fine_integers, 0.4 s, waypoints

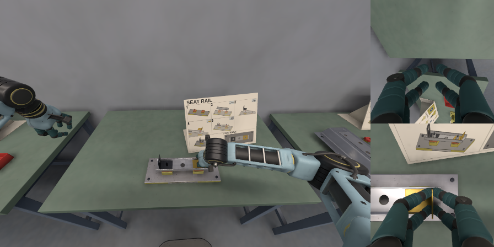R 433 -116 941, 37 -1 -93, -2 -100 1, 0, tips 18 -6 130, 19 6 131, -19 6 130, -19 -6 130. L 517 475 1111, 33 22 -92, -94 20 -29, 12, tips 19 14 131, 19 -14 131, -19 -14 131, -19 14 131. Base. Camera 136 -4 1470, 73 -4 -68, -6 -100 0
43338,-11624,94091,30752,-356,5913,0,1829,-576,13002,1857,611,13053,-1857,597,13038,-1857,-593,13040,51704,47534,111076,-17729,20892,-623,1211,1884,1410,13124,1857,-1421,13119,-1857,-1429,13135,-1857,1406,13105,0,0,0

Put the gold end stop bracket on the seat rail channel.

43346,-11643,94414,30899,-335,5922,871,1829,-1338,13035,1857,1444,13093,-1857,1426,13077,-1857,-1413,13077,51701,47535,111078,-17709,20984,-619,1160,1884,1385,13068,1857,-1421,13141,-1857,-1464,13146,-1857,1445,13120,-13,19,-1
